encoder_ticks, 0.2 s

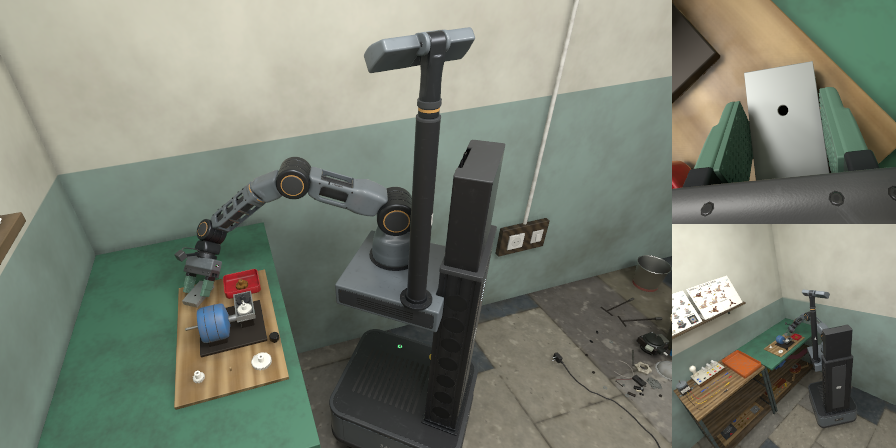R joints -22 61 68 59 54 68, 579 351 39, -7 72 -69, 99 10 0, 51. Torso joints 488. Base. Camera -269 1034 931, 38 -74 -56, -91 -42 -6
1797,2741,2825,2724,2657,2816,51,488,0,0,2048

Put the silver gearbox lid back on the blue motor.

1797,2737,2826,2723,2658,2819,41,488,0,0,2048
